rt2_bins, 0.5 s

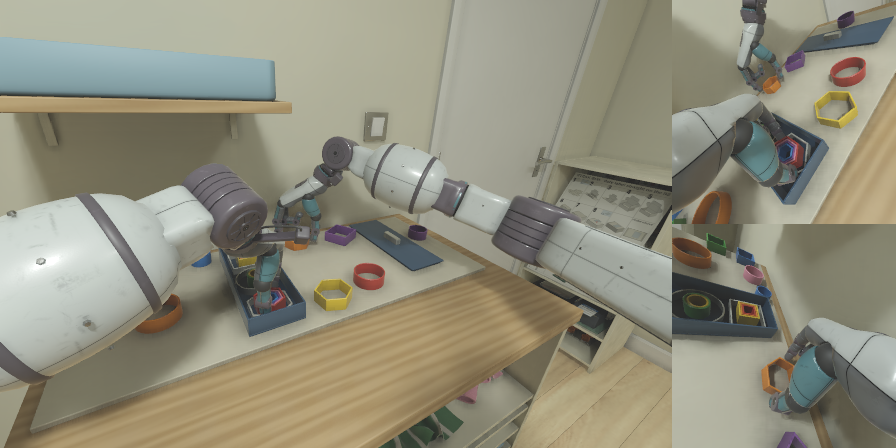R 963 -54 924, -1 -1 -100, 56 83 -1, 45, tips 21 14 153, 21 105 155, 9 54 93. L 725 87 930, 1 0 -100, -89 45 -1, 32, tips 21 -22 153, 22 -92 155, 9 -56 79. Base. Camera 253 195 1288, 81 -42 -40, -45 -89 4

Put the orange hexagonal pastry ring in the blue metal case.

0 128 128 128 128 128 128 180 128 129 128 128 123 128 128 128 128 128 128 128 128 128 128 176 128 134 128 128 121 128 128 128 128 128 128 128
